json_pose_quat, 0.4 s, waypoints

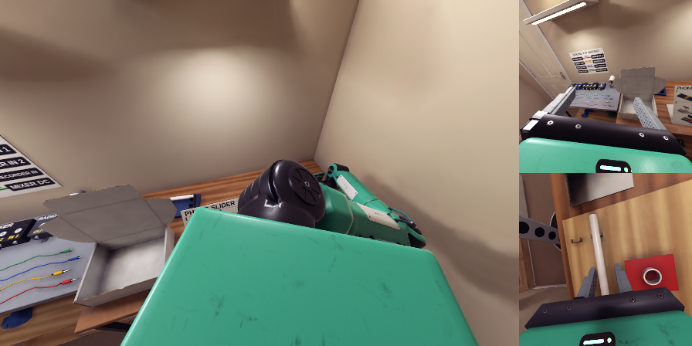R -118 -639 103, 24 33 -91, 49 -85 -18, 33. L 482 194 650, 72 -64 -27, -69 -61 -39, 110. Base. Head -78 45. Camera 68 -80 851, 15 -69 -71, -98 -21 0
{"right": {"position": [-0.118, -0.639, 0.103], "rotation": [0.136, -0.949, -0.234, -0.160], "gripper": 0.033}, "left": {"position": [0.482, 0.194, 0.650], "rotation": [0.092, 0.669, -0.434, 0.596], "gripper": 0.110}, "base": [0.000, 0.000, 0.000], "head": [-1.361, 0.784]}

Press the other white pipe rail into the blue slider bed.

{"right": {"position": [-0.156, -0.627, 0.080], "rotation": [0.132, -0.950, -0.235, -0.160]}}
